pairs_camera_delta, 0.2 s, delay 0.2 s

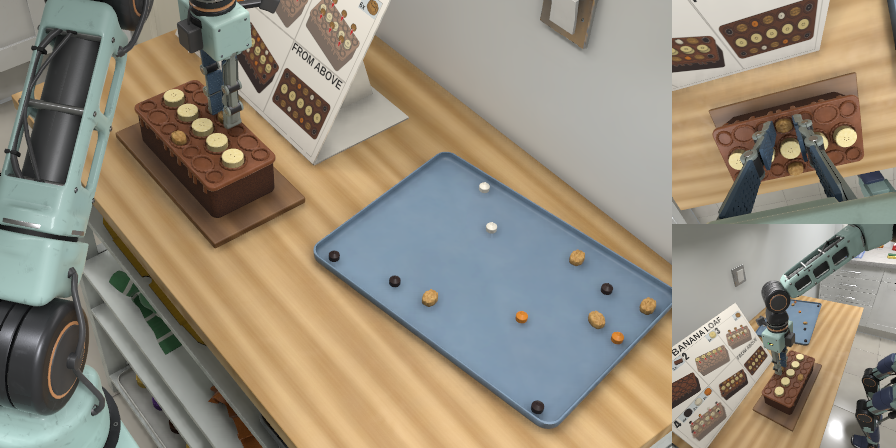R -166 -174 1496, 0 69 73, 60 58 -55, 29. Base. Camera 1066, 0 -69 -72

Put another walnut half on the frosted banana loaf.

position x=+0 y=-4 z=-4 rotation rx=+0.1 ry=+0.0 rz=+0.0 | base forward=+0 left=+0 turn_left=+0.0
